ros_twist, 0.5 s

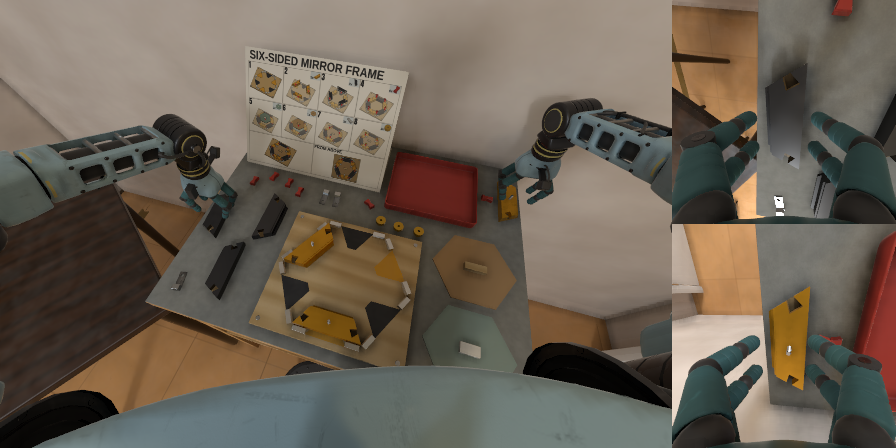R 512 -522 49, -4 -10 -99, 37 92 -11, 49, tips 19 -32 131, 19 33 131, -19 33 131, -19 -33 131. L 544 271 44, 3 11 -99, -28 -95 -12, 55, tips 19 36 131, 19 -36 130, -19 -36 130, -19 36 131. Base. Head -5 58. Camera 123 -7 589, 53 -5 -85, -9 -100 0

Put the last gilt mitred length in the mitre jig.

right_twist: {linear: {x: -0.003, y: 0.003, z: -0.051}, angular: {x: 0.00, y: 0.00, z: 0.00}}
right_gripper: {position: 0.048}
right_thumb: {thumb_x: 0.000, thumb_y: 0.005, thumb_z: 0.000}
right_index: {index_x: 0.000, index_y: -0.006, index_z: 0.000}
right_middle: {middle_x: 0.000, middle_y: -0.006, middle_z: 0.000}
right_ring: {ring_x: 0.000, ring_y: 0.007, ring_z: 0.000}
left_twist: {linear: {x: 0.000, y: 0.000, z: 0.000}, angular: {x: 0.00, y: 0.00, z: 0.00}}
left_gripper: {position: 0.055}
left_thumb: {thumb_x: 0.000, thumb_y: 0.000, thumb_z: 0.000}
left_index: {index_x: 0.000, index_y: 0.000, index_z: 0.000}
left_middle: {middle_x: 0.000, middle_y: 0.000, middle_z: 0.000}
left_ring: {ring_x: 0.000, ring_y: 0.000, ring_z: 0.000}
cmd_vel: {linear: {x: 0.000, y: 0.000}, angular: {z: 0.000}}
head: {pan: 0.00, tilt: 0.00}
